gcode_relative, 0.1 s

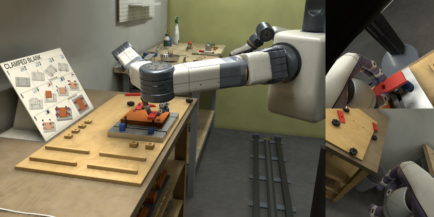R 505 -248 161, 4 3 -100, 91 41 5, 17, tips 15 25 124, 15 69 125, 6 43 74, -10 41 66, -22 39 59. L 423 350 104, -2 -2 -100, 83 56 -3, 19, tips 15 -31 123, 23 -65 125, 6 -65 124, -10 -42 56, -22 -42 51. Base. Camera -495 1221 494, 68 -68 -29, -70 -71 3

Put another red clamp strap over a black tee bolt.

T1 G91 G1 X0.0 Y0.0 Z0.0 A0.0 B0.0 C0.0 S16.5
T2 G91 G1 X0.4 Y-0.1 Z-4.8 A-0.2 B0.2 C0.2 S3.8
